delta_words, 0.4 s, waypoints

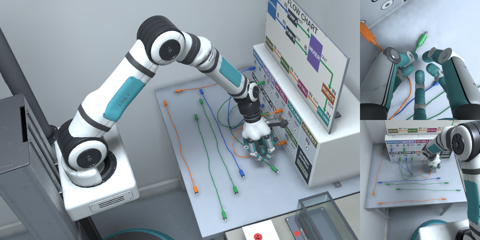R 182 1110 872, 23 92 -30, -93 13 -34, 24, tips 0 -20 147, 19 -6 146, 12 16 147, -12 16 147, -19 -6 147. Camera 1170, -7 72 69, 99 10 0

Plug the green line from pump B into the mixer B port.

R right 8 down 4 away 2 tipaway 7 cw 10 tipleft 5t500500500i500500500m500500500r500501500l500500500
